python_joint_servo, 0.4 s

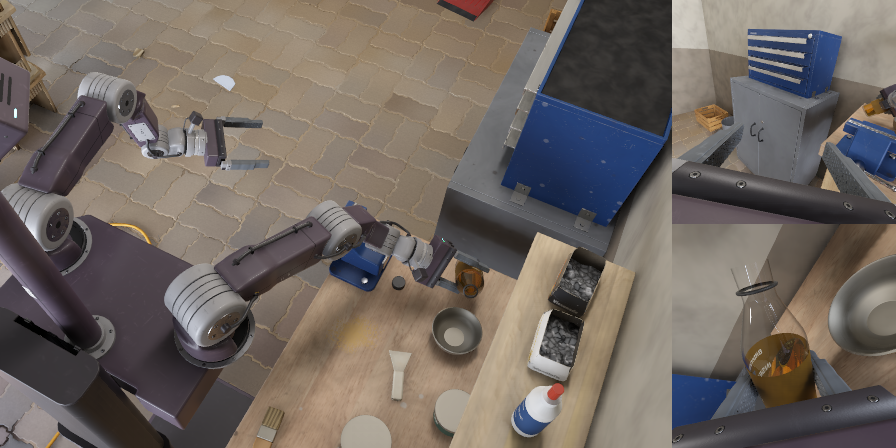R joints 21 95 54 -109 49 19, 538 -571 102, 26 -86 -44, -69 16 -70, 62. L joints 9 78 88 117 68 4, 597 54 193, 62 -73 -27, -78 -61 -13, 110. Torso joints 891. Camera -250 -582 1452, 48 24 -84, 46 -89 1
right.servo_j([0.371, 1.661, 0.945, -1.908, 0.848, 0.338])
right.gripper.move(0.062)
left.servo_j([0.158, 1.367, 1.544, 2.047, 1.183, 0.073])
left.gripper.move(0.110)
torso.move(0.891)

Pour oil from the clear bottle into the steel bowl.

right.servo_j([0.399, 1.693, 0.964, -2.143, 0.827, 0.778])
right.gripper.move(0.056)
left.servo_j([0.158, 1.368, 1.544, 2.046, 1.183, 0.074])
